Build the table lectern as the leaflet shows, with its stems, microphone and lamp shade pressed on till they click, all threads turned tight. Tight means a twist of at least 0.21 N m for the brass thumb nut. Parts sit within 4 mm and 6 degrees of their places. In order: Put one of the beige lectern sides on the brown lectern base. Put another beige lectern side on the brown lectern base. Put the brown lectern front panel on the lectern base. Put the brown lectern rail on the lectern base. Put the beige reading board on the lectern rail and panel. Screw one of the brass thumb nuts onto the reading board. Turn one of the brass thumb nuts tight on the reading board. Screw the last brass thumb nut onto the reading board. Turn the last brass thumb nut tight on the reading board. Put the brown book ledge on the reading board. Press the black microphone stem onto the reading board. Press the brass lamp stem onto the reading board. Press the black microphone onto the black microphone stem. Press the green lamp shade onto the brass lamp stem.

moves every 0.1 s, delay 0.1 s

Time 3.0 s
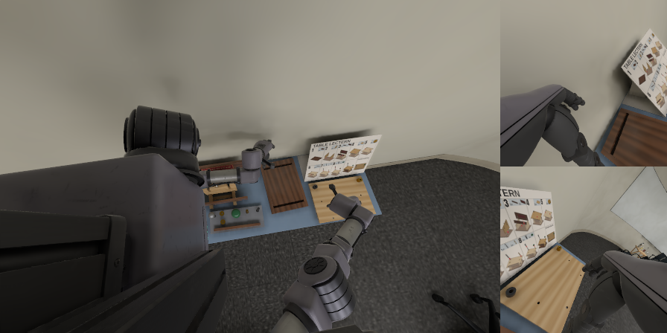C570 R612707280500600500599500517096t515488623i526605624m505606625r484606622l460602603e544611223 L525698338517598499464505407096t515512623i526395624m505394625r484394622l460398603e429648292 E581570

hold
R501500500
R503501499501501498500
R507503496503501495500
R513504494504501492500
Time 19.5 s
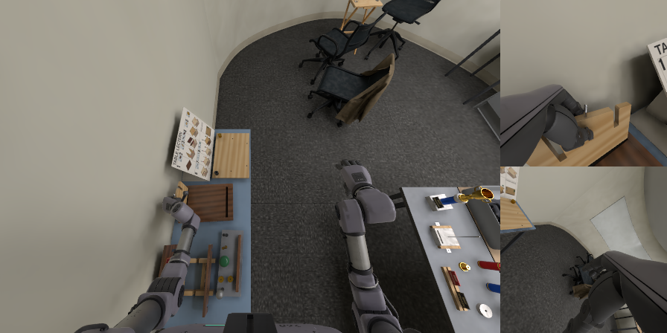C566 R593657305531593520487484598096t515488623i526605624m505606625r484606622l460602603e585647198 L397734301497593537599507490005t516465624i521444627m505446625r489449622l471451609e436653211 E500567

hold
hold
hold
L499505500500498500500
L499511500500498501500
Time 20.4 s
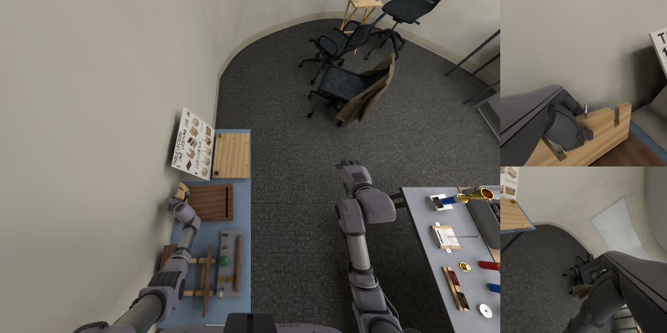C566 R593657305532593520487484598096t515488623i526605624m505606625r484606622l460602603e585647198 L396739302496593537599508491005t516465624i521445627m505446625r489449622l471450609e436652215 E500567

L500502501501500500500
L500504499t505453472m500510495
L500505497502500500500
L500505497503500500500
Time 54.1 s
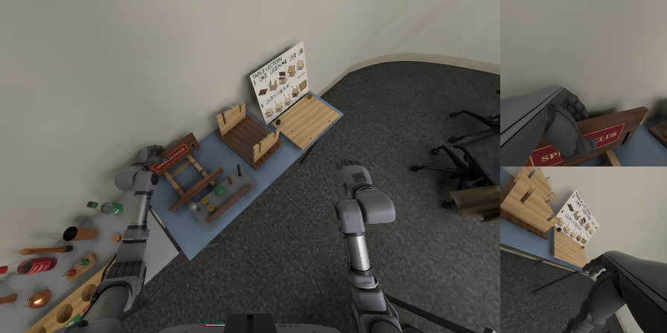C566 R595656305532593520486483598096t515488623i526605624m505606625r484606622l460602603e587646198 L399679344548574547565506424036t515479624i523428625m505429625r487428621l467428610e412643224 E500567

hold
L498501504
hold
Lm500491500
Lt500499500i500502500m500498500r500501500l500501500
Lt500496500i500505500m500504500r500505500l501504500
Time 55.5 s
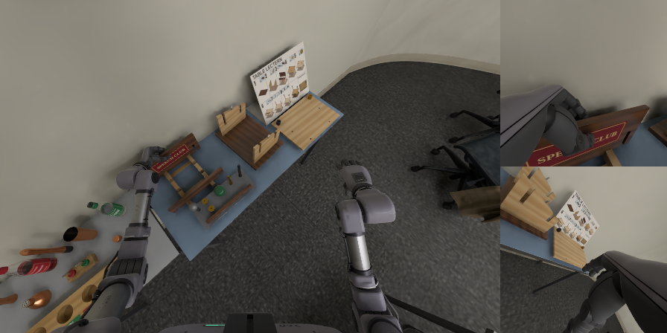C566 R595656305532593521486483598096t515488623i526605624m505606625r484606622l460602603e587646198 L399681345549574546564505423014t515470624i521442626m505443625r488438621l469440610e412643225 E500567

Lt500496500i499506499m500505500r500504500l501507500
Lt500498500m500505500r500505500
Lt500492498i500504499m500502499r501506500l501504499
L500501500t503473489i499513494m500506496r501508500
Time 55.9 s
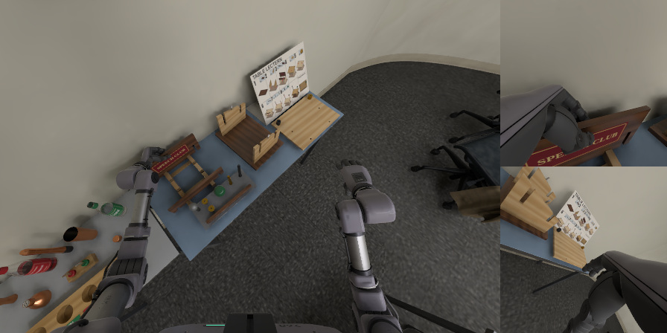C566 R595656305532593521486483598096t515488623i526605624m505606625r484606622l460602603e587646198 L399680345549574546564505423009t515470625i521445625m505446626r488443621l471447610e412643225 E500567

Lt506458478i498521489m500510494
Lt507455474i498525487m500513493
L500499499i498526486m500514492r501508496l500502499
L500496499i498527486m500515492r501509496l500503499
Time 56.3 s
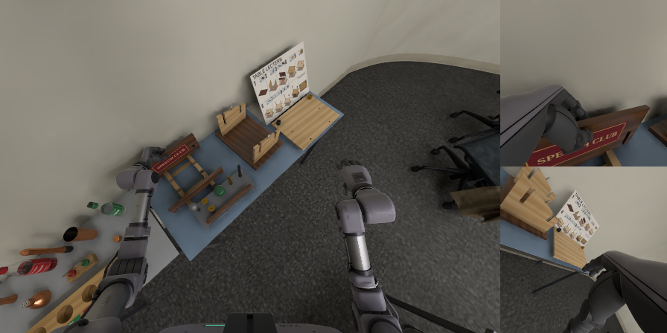C566 R595656305532593521486483598096t515488623i526605624m505606625r484606622l460602603e587646198 L399681345549574546564505423006t515466623i521445625m505446625r489447623l471448609e412643225 E500567

L500491500l500502499
L500484501t507456474
L499478501
L499468501
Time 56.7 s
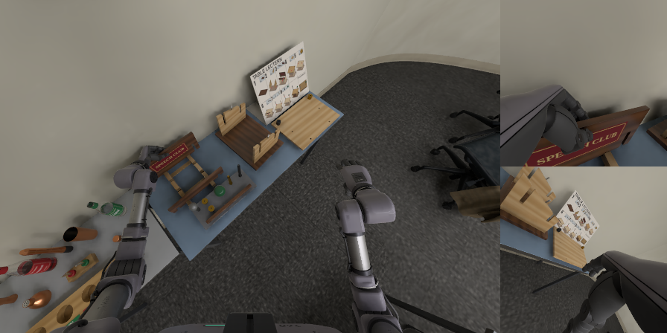C566 R595656305532593521486483598096t515488623i526605624m505606625r484606622l460602603e587646198 L399675345549574546564505423006t515466624i521446625m505447625r489448622l471449608e410642224 E500567

L499457500m500514493l499500500
L499444501
L499437501
L499435501
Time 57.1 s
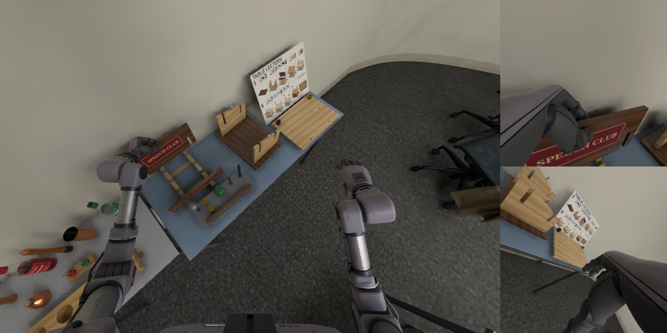C566 R595656305531593521486483598096t515488623i526605624m505606625r484606622l460602603e587646198 L399653345549574546564505424006t515466624i521445625m505447625r489448622l471449608e403638225 E500567

L501436499
L506446491
L512457482
L515477477
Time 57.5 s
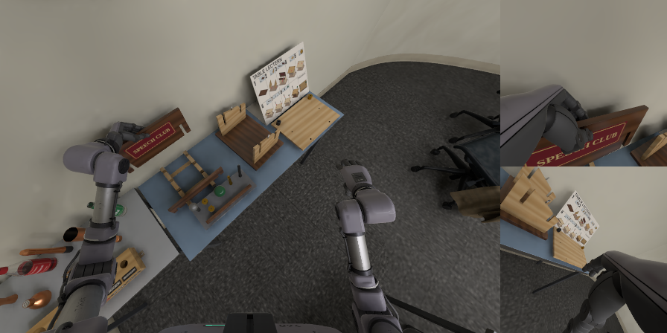C566 R595656305531593521486483598096t515488623i526605624m505606625r484606622l460602603e588646198 L401630342548574546564505424006t515466624i521445625m505447625r489448622l471449608e394631225 E500567

L516491477
L510499485
hold
hold
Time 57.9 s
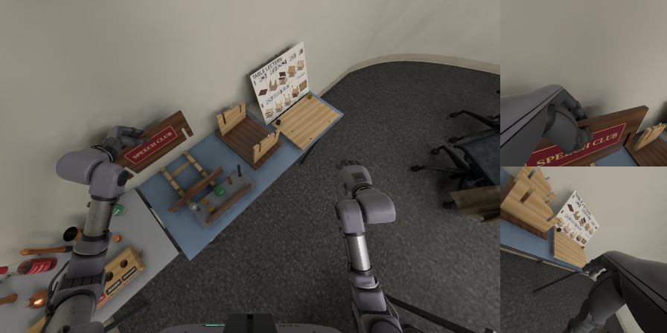C566 R595656305532593520486483598096t515488623i526605624m505606625r484606622l460602603e587646198 L406628335549574546564505424006t515466624i521445626m505447625r489448622l471449608e391631219 E500567

hold
L500499500
hold
B501499500
B502495500
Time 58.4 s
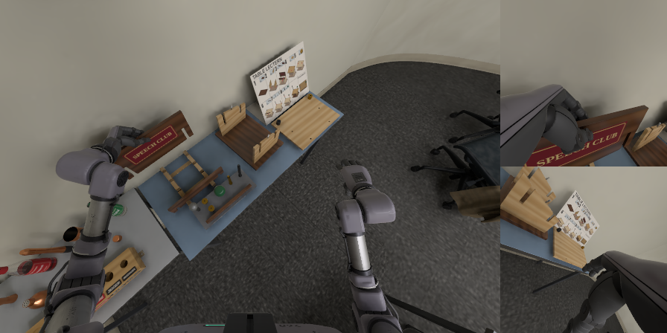C566 R595656305532593521486483598096t515488623i526605624m505606625r484606622l460602603e588646198 L406628335549574546564505423006t515466624i521445626m505447625r489448622l471449608e391630220 E500567

B504488501
B506481502
B508475503
B510469503
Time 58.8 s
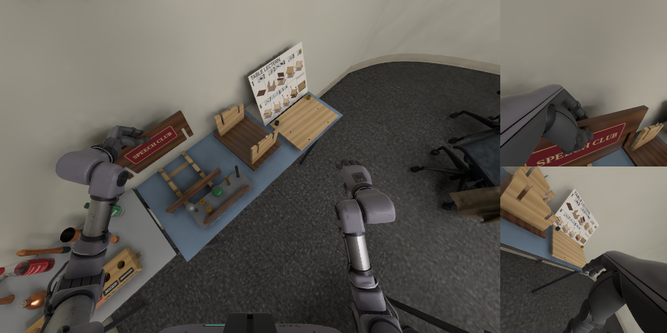C566 R592657306532593520488483598096t515488623i526605624m505606625r484606622l460602603e582647199 L403629339550574545563505422006t515466624i521445626m505447625r489448622l471449608e386631224 E500567

B512463504
B514459504
B516454505
B518449505
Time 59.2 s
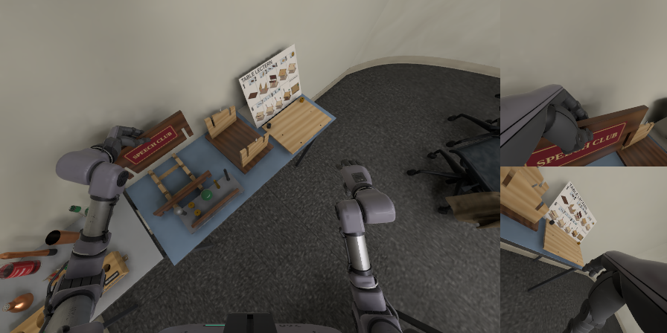C567 R593655307532593521486483598096t515488623i526605624m505606625r484606622l460602603e589646200 L404628336549574546564505424006t515466624i521445626m505447625r489448622l471449608e392630221 E500567

B519444505
B520440506
B521438506
B522435507
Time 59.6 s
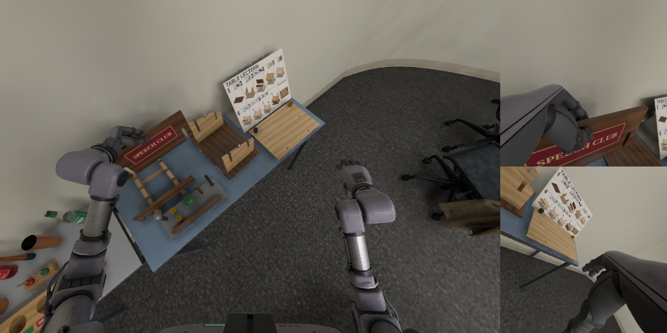C566 R599654306532593520487483598096t515488623i526605624m505606625r484606622l460602603e591644199 L410626337549574546564505423006t515466624i521445626m505447625r489448622l471449608e394629221 E500567

B523434507
B523431507
B524430507
Lt506457475m500514492r501508496 B524430507
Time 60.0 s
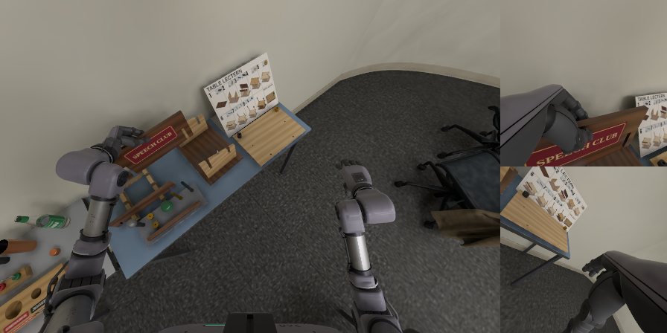C567 R600657307531593521485483597096t515488623i526605624m505606625r484606622l460602603e598647201 L410629334548574547565505424006t515466624i521445626m505447625r489448622l471449608e401631219 E500567

B524431507
B523432507
B523432507
B522434506
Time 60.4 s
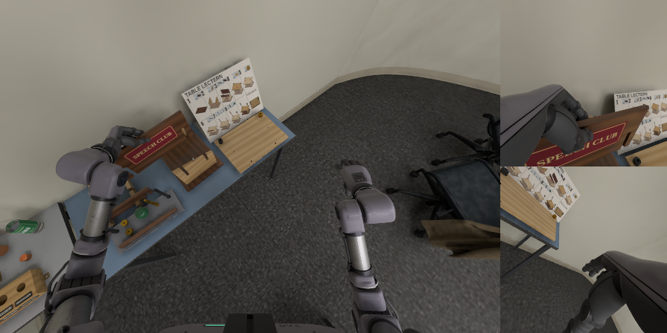C566 R600657305532593520487483598096t515488623i526605624m505606625r484606622l460602603e595647199 L411629336549574545563505423006t515466624i521445626m505447625r489448622l471449608e399631222 E500567

B521438506
B520442506
B519445506
B517448505
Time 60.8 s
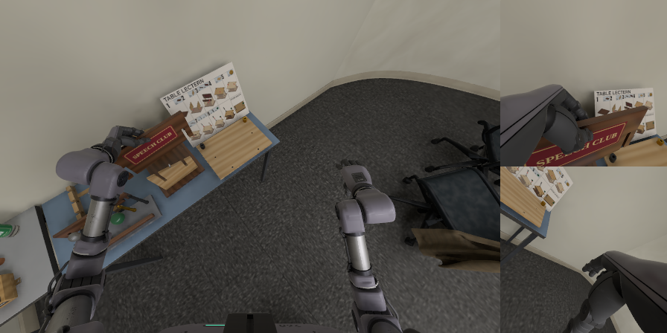C567 R597654305532593520487483598096t515488623i526605624m505606625r484606622l460602603e589644198 L408626336549574546564505423006t515466624i521445626m505447625r489448622l471449608e392629220 E500567

B516452505
B515457504
B513463504
B510468503
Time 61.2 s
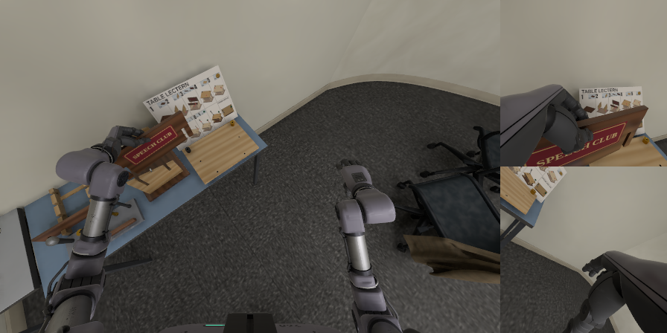C567 R600656305532593521486483598096t515488623i526605624m505606625r484606622l460602603e592646198 L410629334549574546564505424006t515466624i521445626m505447625r489448622l471449608e396631218 E500567

B508474503
B507480502
B505486501
B502493501
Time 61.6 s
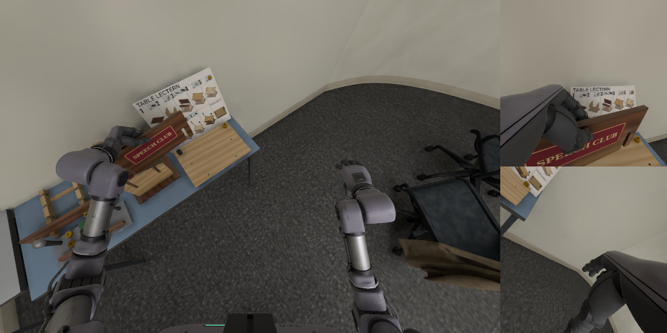C567 R597657304532593520486483598096t515488623i526605624m505606625r484606622l460602603e589647197 L407629334549574546564505423006t515466624i521445626m505447625r489448622l471449608e393631219 E500567

hold
hold
hold
hold
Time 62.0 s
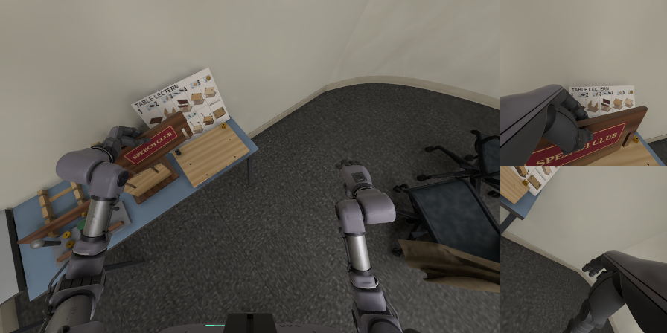C567 R591654303532593520487483598096t515488623i526605624m505606625r484606622l460602603e583644196 L402626335549574545563505423006t515466624i521445626m505447625r489448622l471449608e386629220 E500567

hold
hold
L490499499500493500500
L480499498500485500500
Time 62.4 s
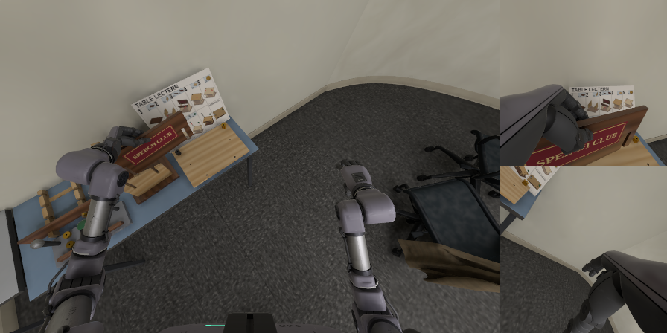C567 R591654303532593520487483598096t515488623i526605624m505606625r484606622l460602603e583644196 L402626335549574546564505423006t515466624i521445626m505447625r489448622l471449608e387629219 E500567

L471499497500479501500
L466499497500476501500
L461499496501472501500
L458499496501469501500
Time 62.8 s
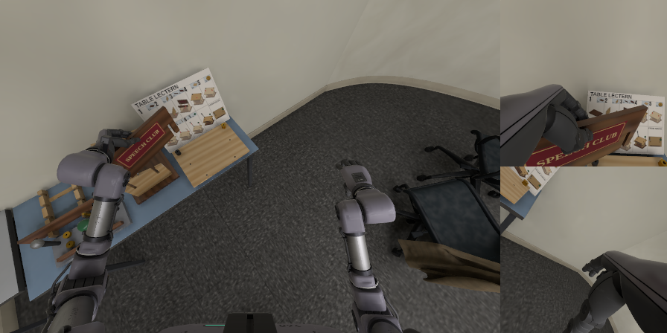C567 R591654303532593520487483598096t515488623i526605624m505606625r484606622l460602603e583644196 L391626334534574557582505443006t515466624i521445626m505447625r489448622l471449608e388630219 E500567

L456499496501467501500
L456498497501467501500
L455498497500466501500
L457499498500466501500
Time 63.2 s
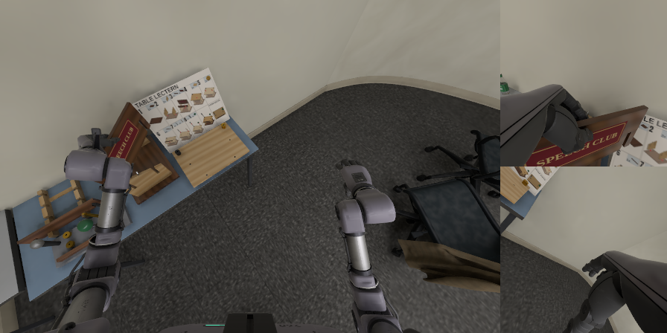C567 R591654303532593520487483598096t515488623i526605624m505606625r484606622l460602603e583644196 L371626333504574568599507486006t515466624i521445626m505447625r489448622l471449608e394633225 E500567

L456499498500466501500
L458499499500468501500
L459501499499469502500
L466504499499473502500
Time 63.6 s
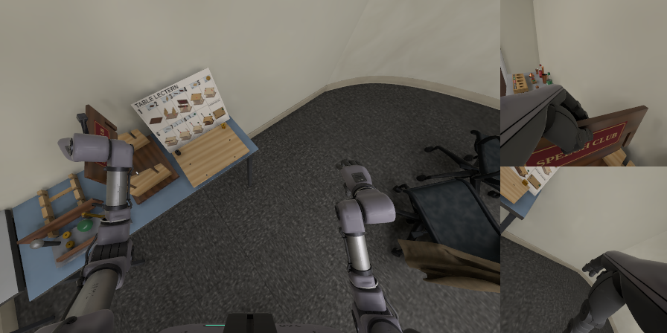C567 R591654303532593520487483598096t515488623i526605624m505606625r484606622l460602603e583644196 L349626332469574560592508539006t515466624i521445626m505447625r489449622l471449608e401630243 E500567

L480508499500483501500
L491511499500492501500
L497511499
L499508500
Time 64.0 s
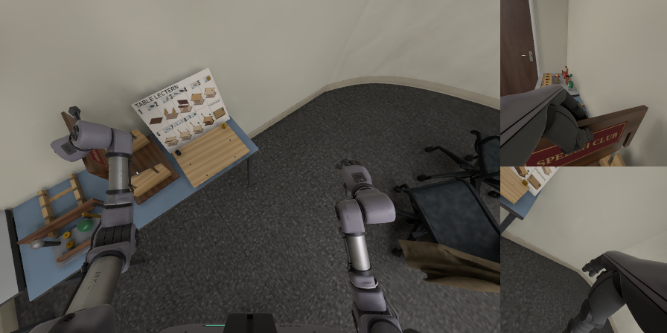C567 R591654303532593520487483598096t515488623i526605624m505606625r484606622l460602603e583644196 L341630331456573552582509557006t515466624i521445626m505447625r489449622l471449608e403628248 E500567

L500504501
hold
L500499500
hold
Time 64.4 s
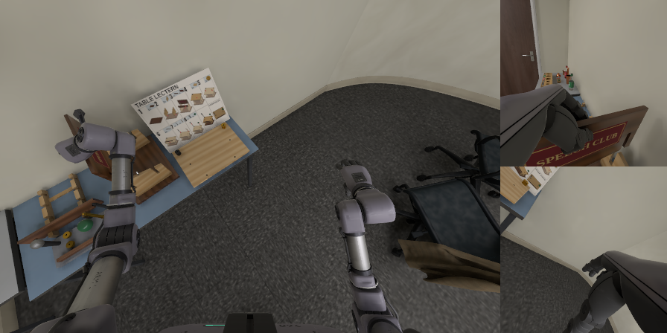C567 R591654303532593520487483598096t515488623i526605624m505606625r484606622l460602603e583644196 L341632331455573551582509557006t515466624i521445626m505447625r489449622l471449608e403629248 E500567

Lt507457476i498527485m500514491r501509495
hold
L499501500
L498506498t506457476r500507496
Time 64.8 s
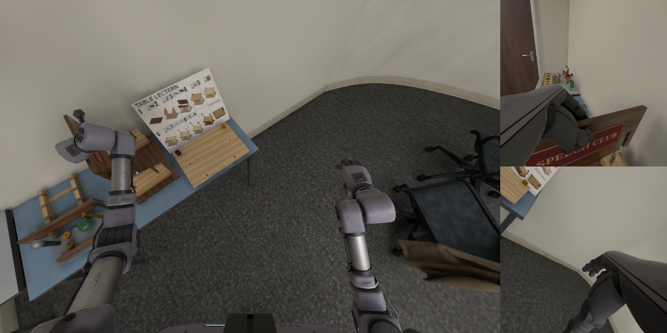C567 R591654303532593520487483598096t515488623i526605624m505606625r484606622l460602603e583644196 L341632331455573552582509557005t516467624i521445626m505447625r489450621l471449608e403629248 E500567

L498509498
L499509499
L500508500
L500508500
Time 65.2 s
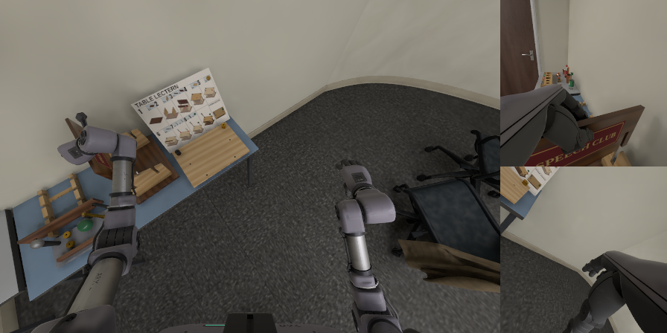C567 R591654303532593520487483598096t515488623i526605624m505606625r484606622l460602603e583644196 L340636331455573552582509557005t516467624i521445625m505447625r489450621l471449608e403630246 E500567

L500511500
L500516500
L500521500t505457476m500513493r500506497
L500526500
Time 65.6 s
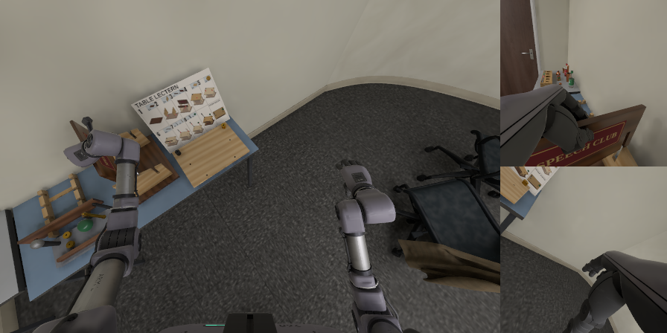C567 R591654303532593520487483598096t515488623i526605624m505606625r484606622l460602603e583644196 L340642331456573552582509557005t516467624i521445625m505447625r489450620l471449608e405631245 E500567

L500527500
L500526500
L500522500
L500515500
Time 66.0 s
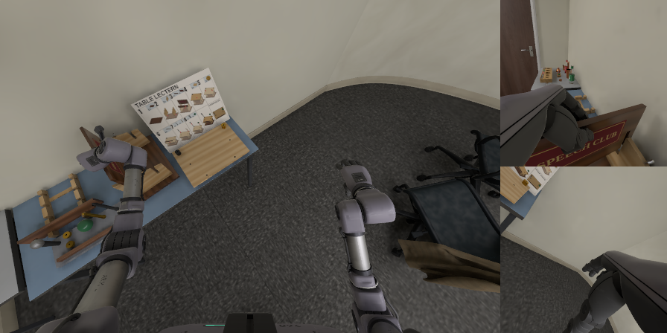C567 R591654303532593520487483598096t515488623i526605624m505606625r484606622l460602603e583644196 L340654331455573551582509557006t516467624i521445625m505447625r489450621l471449608e407633244 E500567

L500513500500500500500
L500516500
L501522499t506455473i498526486r500504498
L501529499
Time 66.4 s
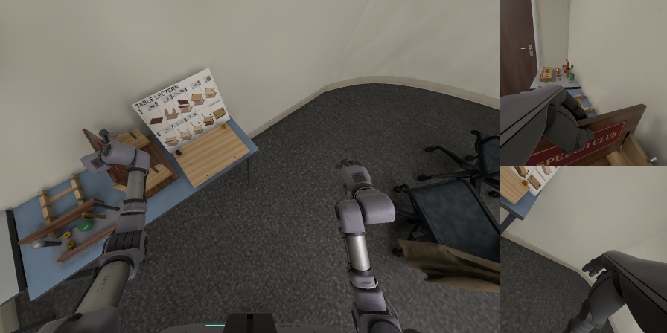C567 R591657300532593520487483598096t515488623i526605624m505606625r484606622l460602603e583647192 L340658327454572552581510557005t516467624i521446625m505448625r489450620l471449608e408637239 E500567

L501536499
L501540499
L501548499
L502501498500500500500
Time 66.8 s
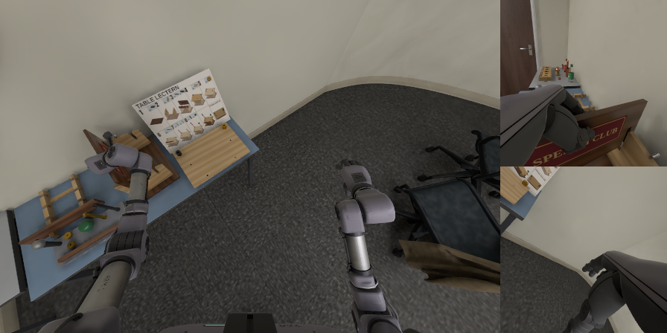C567 R591658300531593520487483598096t515488623i526605624m505606625r484606622l460602603e583648192 L340662327455573551582511557005t519466623i521445625m505447625r489450620l471449608e409637239 E500567

L503501498
hold
hold
hold
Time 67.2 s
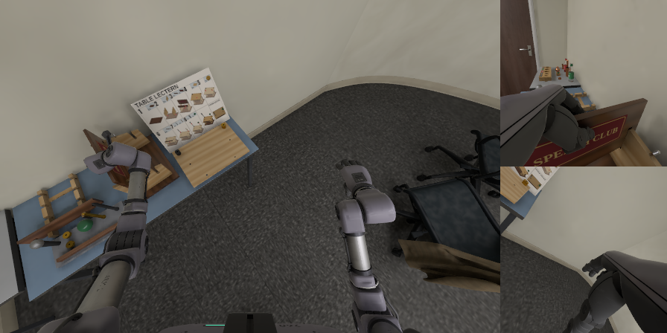C567 R591654303532593520487483598096t515488623i526605624m505606625r484606622l460602603e583644196 L340658331456574551582511556005t518466623i521445626m505447625r489449621l471449608e408633244 E500567

L501490499502499501500
L501478499
L500467500502499502500
L499463500
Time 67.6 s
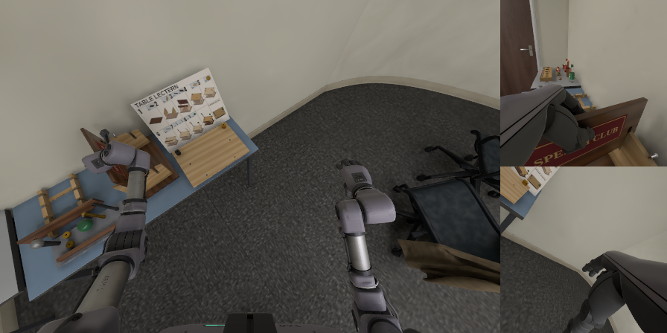C567 R591654303532593520487483598096t515488623i526605624m505606625r484606622l460602603e583644196 L341653331455573551582510557005t518466623i521445626m505447625r489449621l471449608e407633244 E500567

L499462499
L499463499501500500500
L500468499501500500500
L501473499
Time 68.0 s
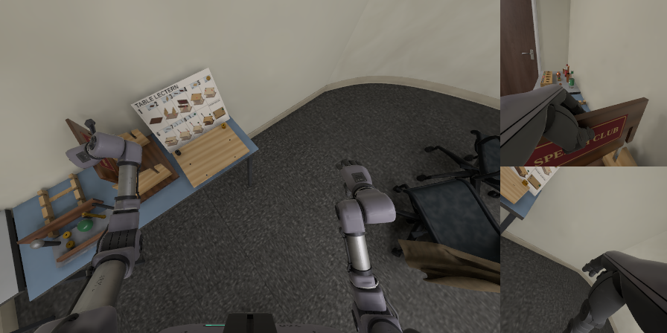C567 R591654303532593520487483598096t515488623i526605624m505606625r484606622l460602603e583644196 L340639330454572552581510557005t518466623i521445626m505447625r489449621l471449608e404631245 E500567

L500485500
hold
hold
hold
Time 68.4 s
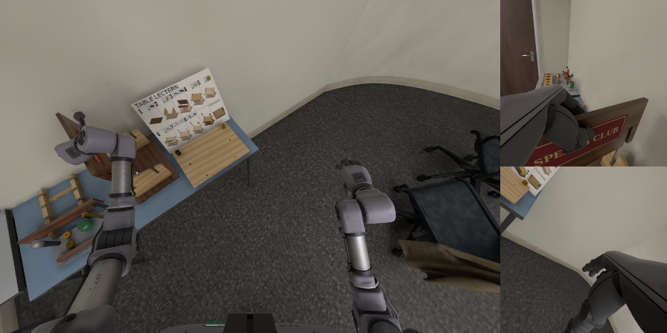C567 R591654303532593520487483598096t515488623i526605624m505606625r484606622l460602603e583644196 L341632330454572552581510557005t518466623i521445626m505447625r489449621l471449608e403630246 E500567

L500510503497501500500
L499519505493503500500
L500518503
L499510501t505456474
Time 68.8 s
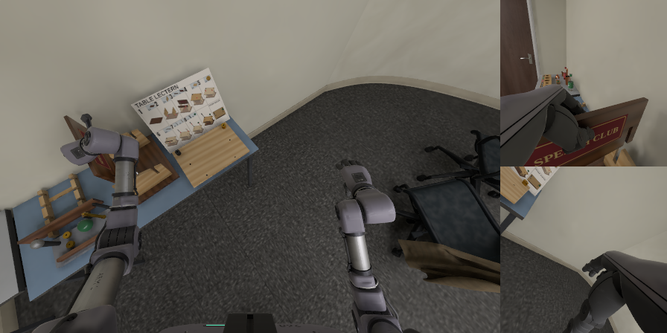C567 R591654303532593520487483598096t515488623i526605624m505606625r484606622l460602603e583644196 L341638331456575549583513555005t518466623i521445626m505447625r489449621l471449608e404630247 E500567

L499508500
L500509500
L501513500
L500518500
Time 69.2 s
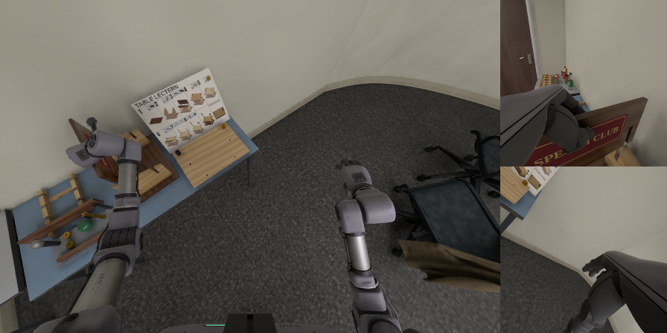C567 R591654303532593520487483598096t515488623i526605624m505606625r484606622l460602603e583644196 L340643331455575549583514554005t519465623i521445626m505447625r489449621l471449608e405631246 E500567

L500524500
L500528500
L500527500
L500524500
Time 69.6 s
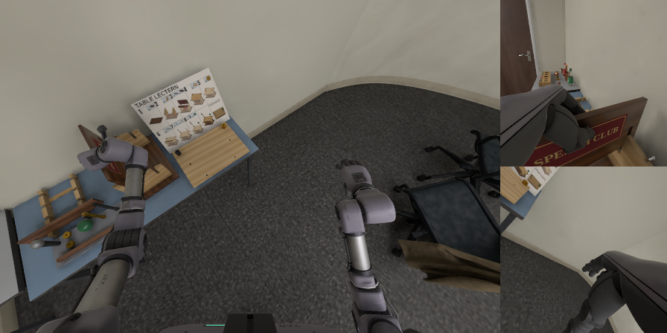C567 R591654303532593520487483598096t515488623i526605624m505606625r484606622l460602603e583644196 L340654331455575549583514554005t519465623i521445626m505447625r489449621l471449608e408633245 E500567

L500518500
L500513500
L500511500499500500500
L501514499
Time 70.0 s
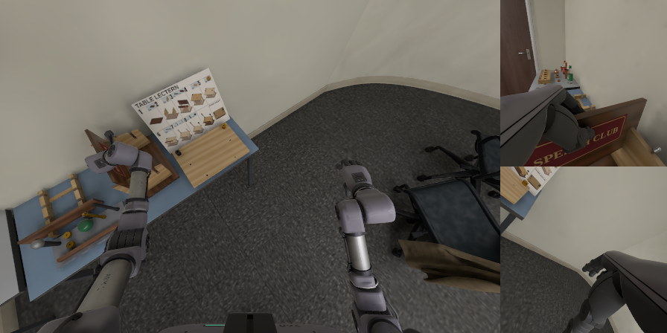C567 R591657300532593520487483598096t515488623i526605624m505606625r484606622l460602603e583647192 L340662327455575549583514554005t519465623i521444626m505447625r489449620l471449608e409636241 E500567

L503520498
L504527497
L506537495
L508546493
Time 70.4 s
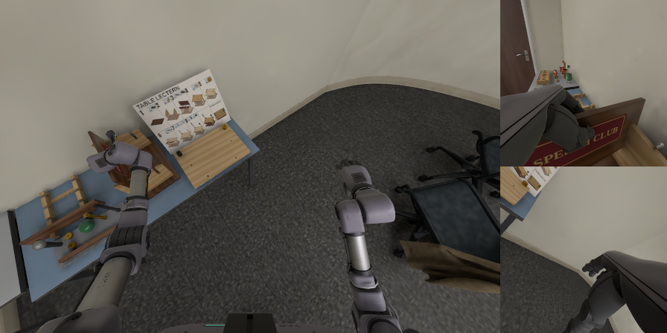C567 R591658300531593521487483598096t515488623i526605624m505606625r484606622l460602603e584648192 L339664329457578546584515553005t520465623i521444626m505447625r489450620l471449608e410636242 E500567

L506504495500500499500
L508504493500500501500
L507503493
hold
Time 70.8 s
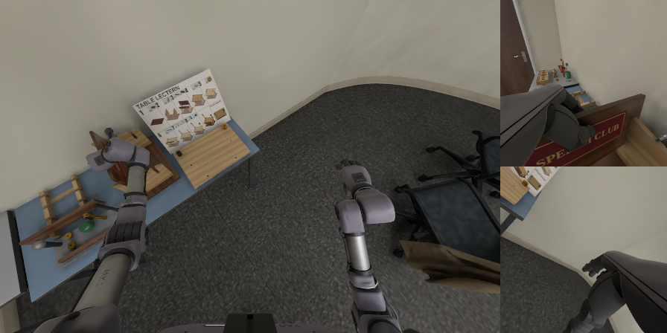C567 R592658299532593520487483598096t515488623i526605624m505606625r484606622l460602603e584648192 L339665329461581543585514551004t521463623i521443626m505446626r489449621l471449608e409634245 E500567

hold
hold
L504505497
L503505497
L502504498
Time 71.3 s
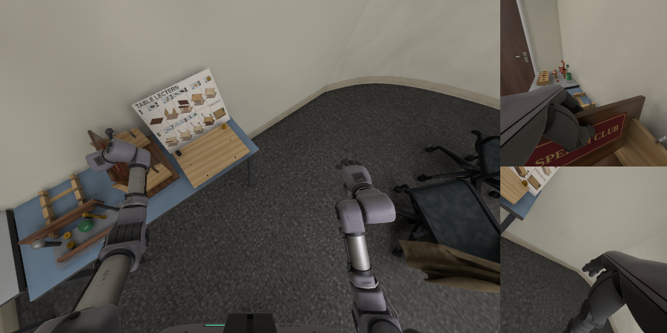C567 R591657300532593520487483598096t515488623i526605624m505606625r484606622l460602603e583648192 L339664329459580544584515552004t521464623i521443626m505446626r489449620l471449608e409634245 E500567

L501503498
hold
L501501498
L502492497502499501500
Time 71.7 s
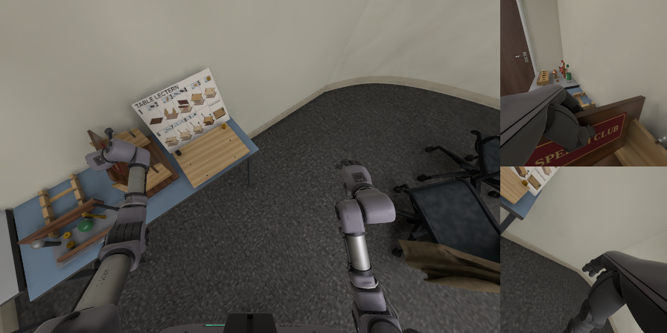C567 R591657300532593520487483598096t515488623i526605624m505606625r484606622l460602603e583648192 L338664330459580544584515552004t521464623i521443626m505446626r489449620l471449608e409634245 E500567

L503480496503499501500
L503468496504499502500
L501461497504499502500
L502462496503499502500
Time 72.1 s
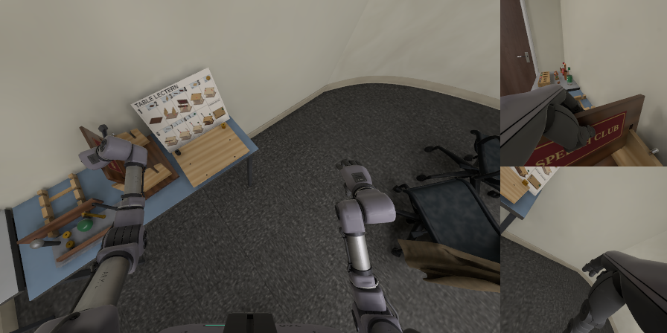C567 R591654303532593520487483598096t515488623i526605624m505606625r484606622l460602603e583644196 L339650332457577547584514553004t521464623i521443626m505446626r489450620l471449608e406631247 E500567

L503465495502499502500
L503469496502499501500
L502475497
L501485498501500500500
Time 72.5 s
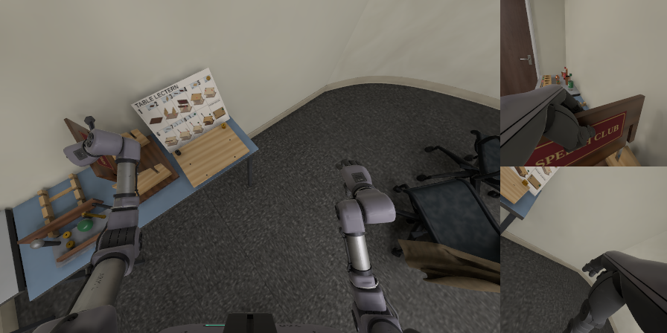C567 R592657300532593520487483598096t515488623i526605624m505606625r484606622l460602603e583647192 L341640326456575548583514555004t521464623i521443626m505446626r489450620l471449608e404633242 E500567

hold
L500499500
hold
hold
